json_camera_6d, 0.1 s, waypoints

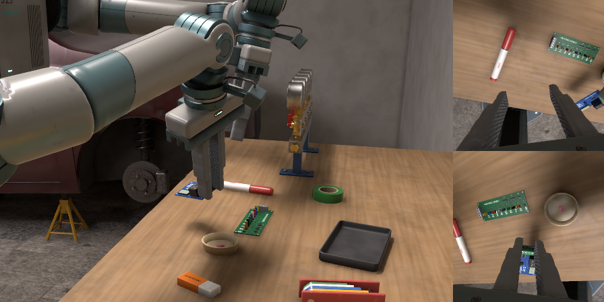R -26 59 851, 3 81 59, -64 47 -61, 19. L 14 -41 1000, -22 95 21, 17 25 -95, 66. Camera 1202, 1 -97 -25
{"right": {"position": [-0.026, 0.059, 0.851], "rotation": [0.768, 0.358, -0.531, -0.640, 0.466, -0.611], "gripper": 0.019}, "left": {"position": [0.014, -0.041, 1.000], "rotation": [0.961, 0.175, 0.213, 0.166, 0.250, -0.954], "gripper": 0.066}}

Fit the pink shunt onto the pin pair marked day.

{"right": {"position": [-0.025, 0.033, 0.793], "rotation": [0.815, 0.166, -0.555, -0.492, 0.702, -0.514], "gripper": 0.000}, "left": {"position": [0.004, 0.006, 0.899], "rotation": [0.961, 0.175, 0.214, 0.168, 0.248, -0.954], "gripper": 0.066}}
